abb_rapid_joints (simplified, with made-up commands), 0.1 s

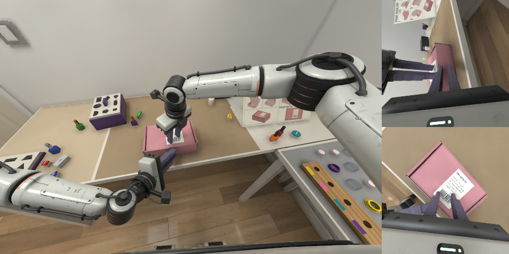R joints 96 6 -106 81 93 -67 28, 501 52 883, 14 13 -98, 72 -69 1, 34. L joints 65 43 -117 131 -24 -67 26, 436 52 855, 81 -42 -42, -49 -6 -87, 15. Torso joints 353. Base. Head -3 47. Camera 148 -4 1322, 68 -4 -73, -5 -100 0
T_ROB_R: MoveAbsJ [96.1,6.0,-105.8,80.5,92.8,-66.7,28.3], v10, fine, tool0;
T_ROB_R: g_MoveTo 34.4;
T_ROB_L: MoveAbsJ [65.5,42.6,-117.5,130.6,-24.4,-67.4,26.0], v10, fine, tool0;
T_ROB_L: g_MoveTo 15.2;
Set_torso [353.4];
Set_base [0.0,0.0,0.0];
Set_head [-3.1,46.9];

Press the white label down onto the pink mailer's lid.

T_ROB_R: MoveAbsJ [95.9,6.5,-105.7,81.8,93.4,-67.1,29.1], v100, fine, tool0;
T_ROB_R: g_MoveTo 34.0;
T_ROB_L: MoveAbsJ [65.9,42.5,-117.3,129.9,-22.8,-66.5,25.9], v40, fine, tool0;
T_ROB_L: g_MoveTo 14.2;
Set_base [0.1,0.0,0.0];
Set_head [-3.0,47.0];
